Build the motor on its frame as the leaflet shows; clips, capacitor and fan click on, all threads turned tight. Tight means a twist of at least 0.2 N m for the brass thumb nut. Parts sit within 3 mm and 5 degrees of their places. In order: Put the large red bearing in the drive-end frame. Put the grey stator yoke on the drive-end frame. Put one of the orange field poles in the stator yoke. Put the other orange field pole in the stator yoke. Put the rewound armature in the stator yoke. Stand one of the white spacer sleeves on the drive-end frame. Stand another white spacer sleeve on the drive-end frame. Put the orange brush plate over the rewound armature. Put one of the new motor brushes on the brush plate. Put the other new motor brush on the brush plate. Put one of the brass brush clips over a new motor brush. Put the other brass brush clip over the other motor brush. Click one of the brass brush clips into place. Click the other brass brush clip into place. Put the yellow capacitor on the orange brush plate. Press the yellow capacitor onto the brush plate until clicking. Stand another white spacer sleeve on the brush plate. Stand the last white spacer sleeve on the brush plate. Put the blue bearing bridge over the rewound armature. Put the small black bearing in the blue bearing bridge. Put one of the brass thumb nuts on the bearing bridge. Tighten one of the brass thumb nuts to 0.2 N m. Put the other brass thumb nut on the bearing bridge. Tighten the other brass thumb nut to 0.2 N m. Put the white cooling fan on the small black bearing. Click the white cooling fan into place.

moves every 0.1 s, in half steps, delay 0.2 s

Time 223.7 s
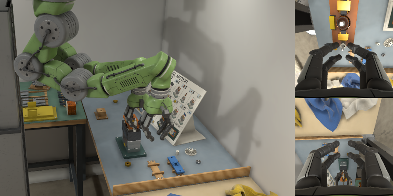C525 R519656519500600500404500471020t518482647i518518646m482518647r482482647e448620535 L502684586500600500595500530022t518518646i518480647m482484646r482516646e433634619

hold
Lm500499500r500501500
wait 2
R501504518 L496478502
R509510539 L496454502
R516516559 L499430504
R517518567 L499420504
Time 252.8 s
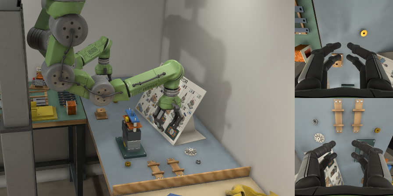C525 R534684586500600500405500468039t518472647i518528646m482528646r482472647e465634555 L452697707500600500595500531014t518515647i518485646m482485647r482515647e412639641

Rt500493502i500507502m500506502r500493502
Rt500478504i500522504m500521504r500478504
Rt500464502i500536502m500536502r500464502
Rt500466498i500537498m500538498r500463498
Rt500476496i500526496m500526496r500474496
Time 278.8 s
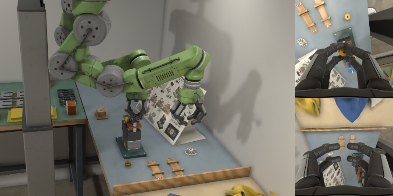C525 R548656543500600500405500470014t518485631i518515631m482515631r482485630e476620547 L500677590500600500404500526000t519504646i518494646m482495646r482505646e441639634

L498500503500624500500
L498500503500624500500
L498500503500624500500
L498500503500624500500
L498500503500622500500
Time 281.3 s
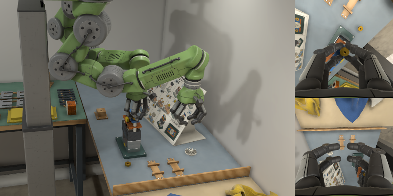C525 R548656544500600500405500470014t518485631i518515631m482515631r482485630e476620547 L500677591500600500443500418009t519513647i518488646m482488646r482512646e438622637

L500498500500378500500t500499500m500499500
L497500500500378500500
L497500500500378500500
L497500500500378500500
L497498500500378500500
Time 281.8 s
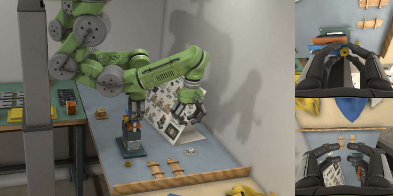C525 R548656544500600500405500470014t518485631i518515631m482515631r482485630e476620547 L500677591500600500544500410012t519514647i518486647m482486647r482515646e439628636

L497498500500378500500
R497498500 L497500500500378500500
L497500500500378500500
L497500500500378500500
L497498500500378500500
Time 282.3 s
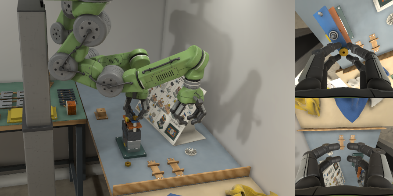C525 R548656544500600500405500470014t518485631i518515631m482515631r482485630e476620547 L500677591500600500599500511012t519514647i518486647m482485647r482514646e440634635

L497498500500378500500e504506498
L497500500500380500500
L497500500500380500500e500500500
L497500500500378500500e500496500
L499498502500378500500e500498500
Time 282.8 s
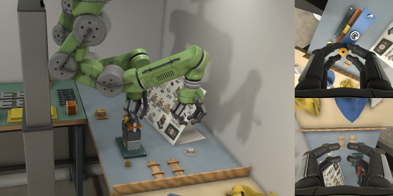C525 R548656544500600500405500470014t518485631i518515631m482515631r482485630e476620547 L500677591500600500545500589012t519514647i518486647m482485647r482514646e441637635

L496500502500378500500e500502500
L497498500500378500500e500500500
L497498500500378500500e500498500
L499500502500378500500t500497500i500503500m500504500r500498500e500502500
L499500502500378500500t500495500i500505500m500506500r500495500
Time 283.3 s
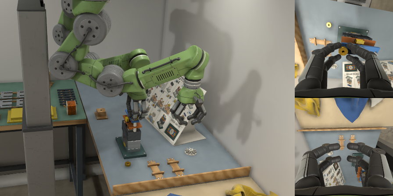C525 R548656544500600500405500470014t518485631i518515631m482515631r482485630e476620547 L500676591500600500431500573012t519514647i518486647m482485647r482514646e441637635

L497500500500378500500t500495500i500505500
L497500500500378500500i500500499m500506500r500495500
L497502500501386498500t500501500i500498500m500506500r500495500
L499502502501426498500r500495500
Lt500498500i500501500m500502499r500499500
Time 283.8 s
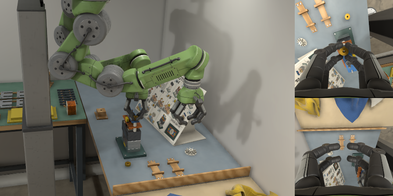C525 R548656544500600500405500470014t518485631i518515631m482515631r482485630e476620547 L500677591500600500404500473005t519510647i518489646m482493647r482508647e442641634

Lt500492497i500509496m500509495r500493496
L496498502500500500500t500490496i500512495m500512493r500489494
Lt499493497i500508497m500509496r500491496
Lt499493497i500508497m500511495r500490495
L499498502498508499500t499492497i500510496m500513494r500487494
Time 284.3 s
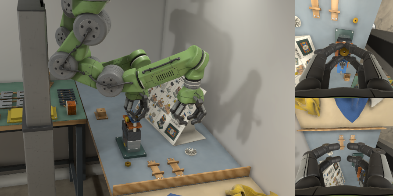C525 R548656544500600500405500470014t518485631i518515631m482515631r482485630e476620547 L500677591500600501408500461000t519507646i518493645m482495646r482507646e442642634

L497498500498550499500t500490496i500512495m500515492r500485493
L496498499500596500500t500492496i500510495m500513493r500487494
L494498501500618500500t500491496i500511495m500515493r500485493
L497498500500620500500t499492496i500512495m500514493r500485493
L497498500500622500500t499491496i500514494m500516492r500483492
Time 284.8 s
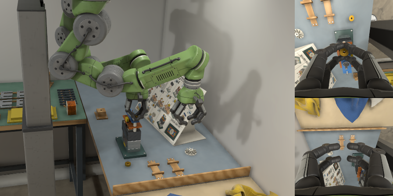C525 R548656544500600500405500470014t518485631i518515631m482515631r482485630e476620547 L500677590500600500400500506000t519503645i518495644m482498645r482505645e442640634

L496498502500622500500i500515493m500518491r500482491
L496500502500622500500t500491495i500515492
L496500502500622500500
L496500502500622500500t500490495m500518490r500481491
L499500502499622502500
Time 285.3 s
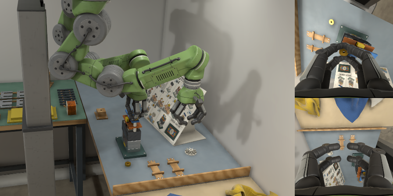C525 R548656544500600500405500470014t518485631i518515631m482515631r482485630e476620547 L500677590500600500471500596000t519503645i518495645m482498646r482505646e440635635

L498500503500622500500r500481490
L496500502500622500500i500517492
L497500500500622500500i500517491
L499500502500622500500
L498498503500622500500
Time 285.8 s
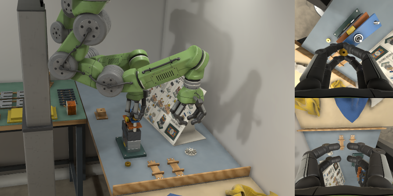C525 R548656544500600500405500470014t518485631i518515631m482515631r482485630e476620547 L500677590500600500565500576000t519502645i518495645m482498646r482506646e440630636

L496498502500622500500
L497500500500622500500m500518490e499492502
L499498502498622499500m500517490
L498498503498622499500e499498502
L498498503500622500500e500504500
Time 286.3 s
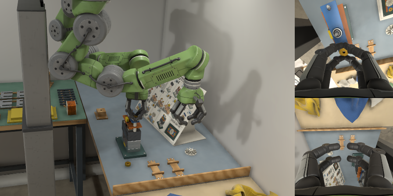C525 R548656544500600500405500470014t518485631i518515631m482515631r482485630e476620547 L500677590500600500594500465000t519503645i518493646m482499645r482506646e439626636

L499498502500622500500e501504498
L499498502500622500500e500500500
L499498502498622499500e500500500
L499498502498622499500t499489494i500518491e500500500
L499498502500622500500t499494496i500512494m500510494r500486493e500498500
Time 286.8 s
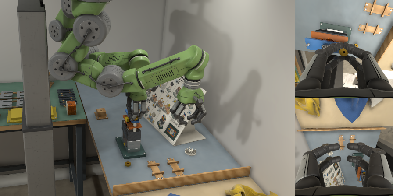C525 R548656544500600500405500470014t518485631i518515631m482515631r482485630e476620547 L500677590500600500522501402000t519503645i518493646m482499645r482506647e439627636

L497498500500614500500t499504499i500501498m500497499r500498497
L497498500500574500500t499510501i500493501m500488501r500507500
L497496500500520500500i500492501m500488502r500508500
L497496500500456500500t500507501m500488502r500508501
L497496500500406500500m500494502r500504501
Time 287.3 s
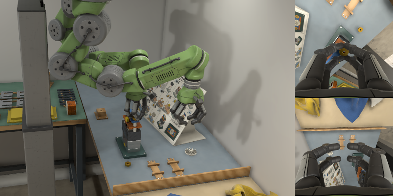C525 R548656544500600500405500470014t518485631i518515631m482515631r482485630e476620547 L500677590500600500439500421004t518510646i518490646m482493645r482509646e439625636

L499498502500382500500t500501500m500498500r500501500
L499498502500378500500
L497500500500378500500
L497500500501378498500
L497500500501378498500
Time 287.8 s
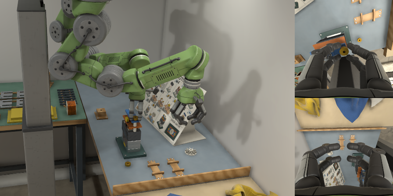C525 R548656544500600500405500470014t518485631i518515631m482515631r482485630e476620547 L500676590500600500534500406013t518515646i518485646m482485646r482514646e440630636

L497498500500378500500
L497498500500378500500
L497500500500378500500e504510498
L497500500500380500500
L497498500500378500500e501504498
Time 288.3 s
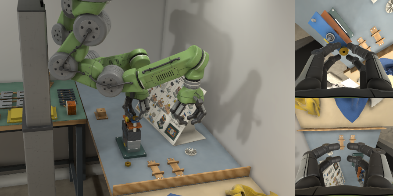C525 R548656544500600500405500470014t518485631i518515631m482515631r482485630e476620547 L500676590500600500599500489013t518515646i518485646m482485646r482514646e441636635

L497498500500378500500e500500500
L497500500500378500500e500498500
L497500500500378500500e500500500
L497500500500378500500e500500500
L497498500500378500500
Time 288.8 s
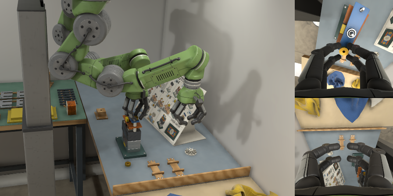C525 R548656544500600500405500470014t518485631i518515631m482515631r482485630e476620547 L500676590500600500563500578013t518515646i518485646m482485646r482514646e441636635

L498500503500378500500e500504500
L499498502500378500500e499498502
L497498500500378500500e499496502
L497500500500378500500e500500500
L497500500500378500500t500498500i500502500m500502500r500498500e500502500
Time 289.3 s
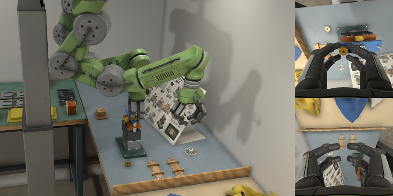C525 R548656544500600500405500470014t518485631i518515631m482515631r482485630e476620547 L500676590500600500459500591013t518515646i518485646m482485646r482514646e441636635

L497498500500378500500t500496500i500505500m500504500r500496500e501504498
L497498500501378498500t500496500m500504500r500496500
L497502500501378498500t500496500i500505500m500504500r500496500
L497502500500386500500t500496500i500505500m500504500r500496500e504516498
L497502500500428500500t500496500i500505500m500504500r500496500
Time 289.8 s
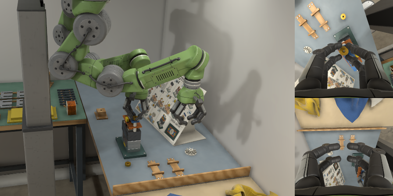C525 R548656544500600500405500470014t518485631i518515631m482515631r482485630e476620547 L500676590500600501400500503005t518511646i518489647m482489646r482511646e442639634

L498500503500472500500t500496500i500505500m500505500r500495500
Lt500501500m500505500
Lt500496498i500507497m500506497r500494497
L497500500500510500500t500489495i500514493m500513493r500486493
L497500500500550500500i500515492m500514492r500485492
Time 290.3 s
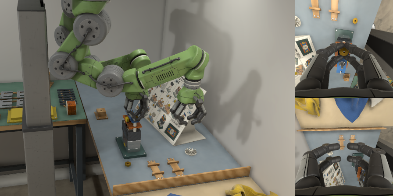C525 R548656544500600500405500470014t518485631i518515631m482515631r482485630e476620547 L500677590500600500408500460000t518508647i518494647m482493647r482507647e442640634

L497498500498594499500m500513494
L497498500498618499500t500490496i500515493m500514494r500485493
L496498502500622500500t500489495i500517491m500516493r500483492
L497498500500622500500t500488494i500519490m500517491r500482491
L497498500500622500500t500487493i500520489m500518490r500480490
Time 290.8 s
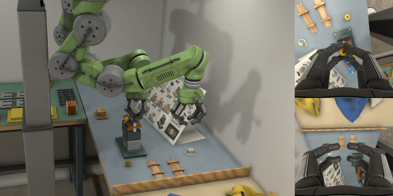C525 R548656544500600500405500470014t518485631i518515631m482515631r482485630e476620547 L500677590500600500404500527000t519506646i518495647m482495646r482506646e441637635

L499498502500622500500
L499498502500622500500
L497498500498622499500
L497498500498622499500i500519490
L499498502500622500500
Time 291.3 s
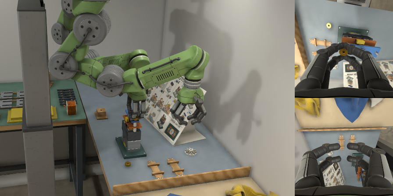C525 R548656544500600500405500470014t518485631i518515631m482515631r482485630e476620547 L500677590500600500492500600000t519504645i518496646m482497645r482504646e440632636

L498500503500622500500
L497498500500622500500
L497498500500622500500
L496498502500622500500t499489495
L498498503498622499500e499498502
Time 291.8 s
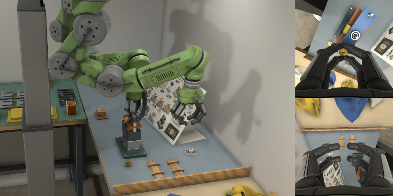C525 R548656544500600500405500470014t518485631i518515631m482515631r482485630e476620547 L500677590499600500586501551000t519503645i518495646m482497645r482505646e439627636

L497500500498622499500m500515492
Re500498500 L497498500500622500500i500520489e500502500
L496498502500622500500
L499500502500622500500m500516492
L499500502500622500500
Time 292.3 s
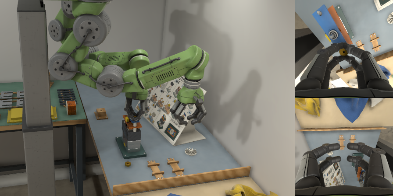C525 R548656544500600500405500470014t518485631i518515631m482515631r482485630e476620547 L500677590499600500590501456000t519503645i518496647m482498644r482505647e439626636

L497498500498622499500
L497498500498622499500
L499500502500622500500m500515492
L497498500500624500500t500495496i500513492m500509495r500487492
L497498500500616500500t500504500i500500498m500497500r500499498
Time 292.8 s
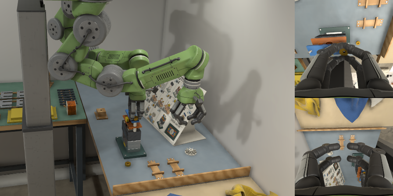C525 R548656544500600500405500470014t518485631i518515631m482515631r482485630e476620547 L500677590500600500489500401000t519503645i518496647m482498644r482505647e439621637

L497498500500572500500t500511501i500491500m500489502r500508500
L497496500500520500500t499511502i500489501m500488502r500510501
L497494500498456499500t499510501i500489501m500488502r500510501
L497496500498406499500t500503500i500494500
Re500498500 L499498502500382500500i500499500m500498500r500501500e506554495
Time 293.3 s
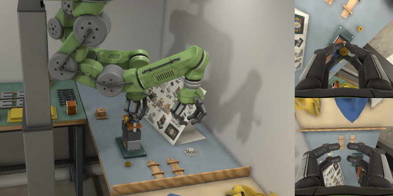C525 R548656544500600500405500470014t518485631i518515631m482515631r482485630e476620547 L500676590500600500450500414012t518514646i518486646m482487646r482513647e439622637

L499500502500378500500t500499500
L497500500500378500500m500501500
L497500500502378501500
L497500500502378501500
L497498500500378500500
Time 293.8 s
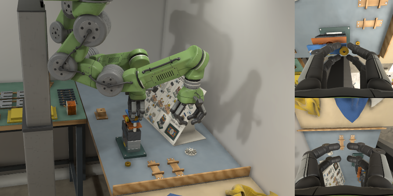C525 R548656544500600500405500470014t518485631i518515631m482515631r482485630e476619547 L500676590500600500544500410013t518515646i518485646m482485646r482515647e440632636

L497498500500378500500
L497500500500380500500
L497500500500378500500e501504498
L497500500500378500500e499494502
L497500500500378500500
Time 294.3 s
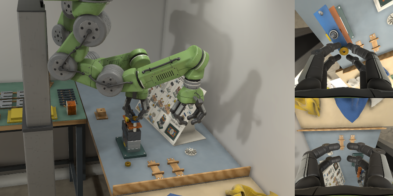C525 R548656544500600500405500470014t518485631i518515631m482515631r482485630e476619547 L500676590500600499599500511013t518515646i518485646m482485646r482514647e441636635

L497500500500380500500e501504498
L499498502500378500500e500500500
L499498502500378500500e500498500
L497500500500378500500e500500500
L497498500500378500500e500498500
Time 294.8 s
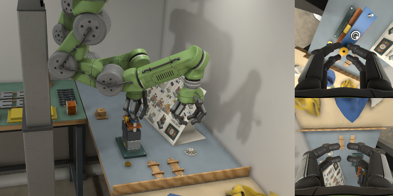C525 R548656544500600500405500470014t518485631i518515631m482515631r482485630e476619547 L500676590500600499545500590013t518515646i518485646m482485646r482514647e441637635

L496500502500378500500e501502498
L497500500500378500500e502502497
L497498500500378500500e501500498
L497498500500378500500t500498500i500502500m500502500r500497500e501498498
L497500500500378500500t500496500i500504500m500504500r500495500
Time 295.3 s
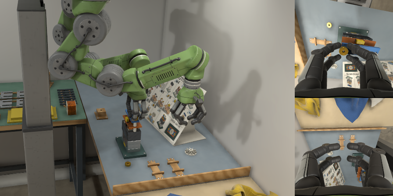C525 R548656544500600500405500470014t518485631i518515631m482515631r482485630e476619547 L500676590500600500440500580013t518515646i518485646m482485646r482514647e441637635

L497500500500378500500i500504500m500504500r500495500e502512497
L499500502500378500500t500496500i500505500m500504500r500495500
L499502502501386498500t500496500i500505500m500505500r500495500
L497502500501428498500t500496500i500505500r500495500
L497500500500472500500t500501500i500505500m500505500r500496500
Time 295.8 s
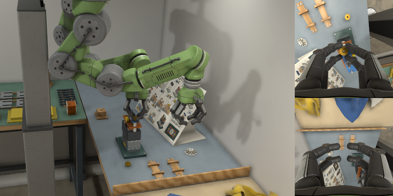C525 R548656544500600500405500470014t518485631i518515631m482515631r482485630e476619547 L500677590500600500402500482004t518510646i518490646m482490646r482509647e442640634

Lt500498500i500503499m500503499r500497499
Lt500492497i500510495m500511495r500489495
L497498500498510499500t500487494i500517491m500518491r500482490
L497498500498550499500t500486493i500519490m500520490r500479489
L496498502500594500500r500480489
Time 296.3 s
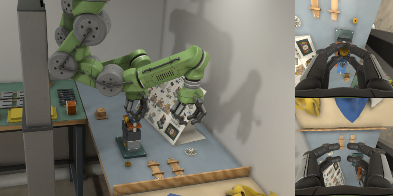C525 R548656544500600500405500470014t518485631i518515631m482515631r482485630e476619547 L500677590500600500407500463000t518507646i518495646m482494646r482505646e442641634

L496498502500616500500
L497498500500622500500
L497498500500622500500
L496498502500622500500
L496498502498622499500
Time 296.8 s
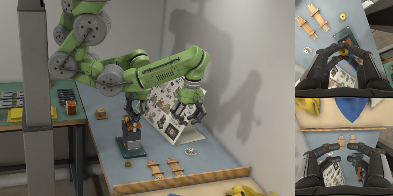C525 R548656544500600500405500470014t518485631i518515631m482515631r482485630e476619547 L500677590500600500412500548000t519506646i518495646m482494646r482505646e441637635

L497498500498622499500
L499498502500622500500
L499498502500622500500
L497498500500622500500
L497498500500622500500
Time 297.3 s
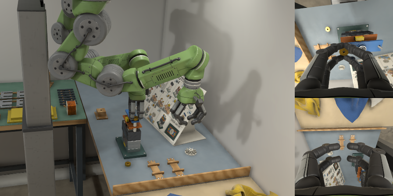C525 R548656544500600500405500470014t518485631i518515631m482515631r482485630e476619547 L500677590500600500504500600000t519506646i518495646m482494646r482505646e440632636

L499498502500622500500
L499498502500622500500
L496498502500622500500
L497498500498622499500e499492502
L497498500498622499500e499498502
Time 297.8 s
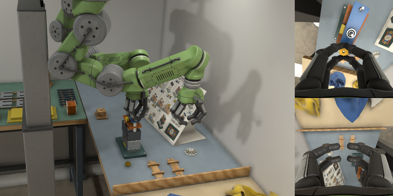C525 R548656544500600500405500470014t518485631i518515631m482515631r482485630e476619547 L500677590499600500591501541000t519506646i518495646m482494646r482505646e439627636

L499498502500622500500e500502500
L497498500500622500500e501502498
L497498500500622500500
L499498502500622500500e499498502
L497498500498622499500e500504500
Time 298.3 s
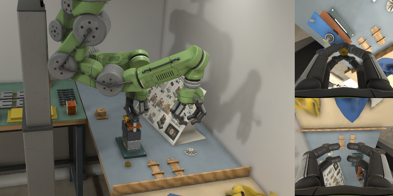C525 R548656544500600500405500470014t518485631i518515631m482515631r482485630e476619547 L500677590499600500577501437000t519506646i518495646m482494646r482505646e439626636

L497498500498622499500e499504502
L499498502500622500500m500518490e500500500
L499498502500622500500t500493496i500512494m500512494r500487493e500498500
L497498500500614500500t500502499i500500498m500500498r500500498e500498500
L497496500500574500500t500508501i500492501m500492501r500508500
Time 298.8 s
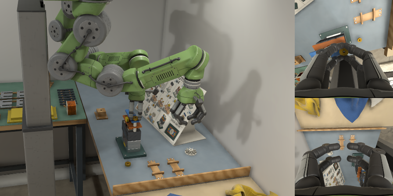C525 R548656544500600500405500470014t518485631i518515631m482515631r482485630e476619547 L500677590500600500478500402000t519506646i518495646m482494646r482505646e439627636

L497496500500520500500i500491501m500492501r500509500
L497496500500456500500i500491501m500493501
L496498502500406500500t500502500i500496500
L499498502500382500500
L497500500500378500500
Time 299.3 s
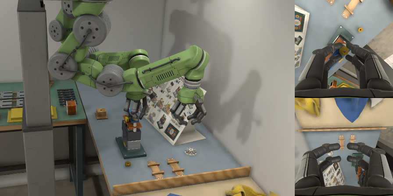C525 R548656544500600500405500470014t518485631i518515631m482515631r482485630e476619547 L500676590500600500458500409012t519514647i518486646m482486647r482514646e439628636

L497498500501378498500
L497500500501378498500
L497500500500378500500
L497498500500378500500
L497498500500378500500
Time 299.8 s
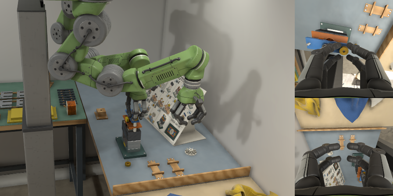C525 R548656544500600500405500470014t518485631i518515631m482515631r482485630e476619547 L500676590500600500563500422013t519514646i518485646m482485647r482515646e440634635

L497500500500380500500e501506498
L499500502500378500500
L496500502500378500500e500500500
L497500500500378500500e499498502
L497498500500378500500e500496500
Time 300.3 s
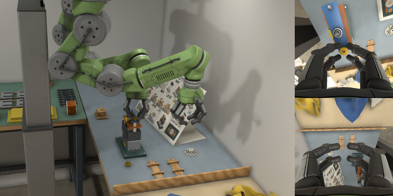C525 R548656544500600500405500470014t518485631i518515631m482515631r482485630e476619547 L500676590500600500598500522013t519514646i518485646m482485647r482515646e441637635

L497498500500378500500e500500500
L497498500500378500500e500502500
L497500500500378500500e500502500
L499500502500378500500e500500500
L497498500500378500500e500498500
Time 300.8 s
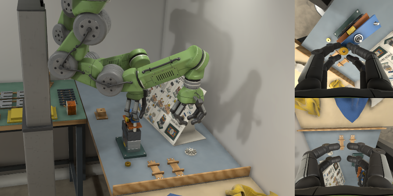C525 R548656544500600500405500470014t518485631i518515631m482515631r482485630e476619547 L500676590500600500524500597013t519514646i518485646m482485647r482515646e441637635

L497498500500378500500e500500500
L497500500500378500500e500502500
L497500500500378500500t500498500i500502500m500503500r500498500e501502498
L497498500500378500500t500496500i500504500m500505500r500496500
L497498500500378500500t500496500
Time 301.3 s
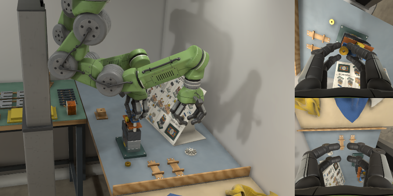C525 R548656544500600500405500470014t518485631i518515631m482515631r482485630e476619547 L500676590500600500423500564012t519514646i518485646m482485647r482515646e441637635

L499500502500378500500t500496500i500504500m500505500r500496500
L499502502501388498500t500496500i500504500m500505500r500496500
L497502500501428498500t500496500i500504500m500505500r500496500
L497500500500472500500t500496500i500504500m500504500r500496500
L496500502i500504500r500501500
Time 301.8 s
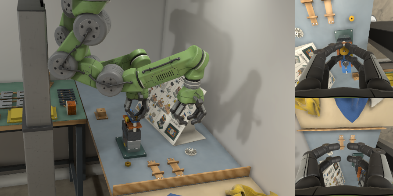C525 R548656544500600500405500470014t518485631i518515631m482515631r482485630e476619547 L500677590500600500407500463000t519508646i518492646m482493647r482509646e442641634

Lt500496498i500505498m500507497r500495498
L497500500500510500500t500491496i500513494m500514493r500487494
L497500500500550500500t500490495i500515493m500516492r500485493
L497498500500594500500r500486494
L497498500500618500500t499490495m500515492r500485493
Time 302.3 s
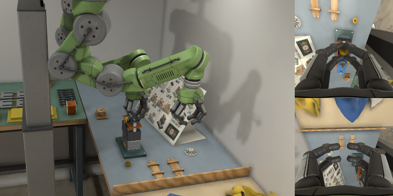C525 R548656544500600500405500470014t518485631i518515631m482515631r482485630e476619547 L500677590500600500403500474000t519505646i518494646m482495646r482507646e442641634

L497498500498622499500t499491495i500515492m500517491r500483492
L497498500498622499500t499490495i500517491m500516491r500484492
L496498502500622500500t500490495m500517491r500483491
L496498502500622500500
L497498500500622500500i500518490
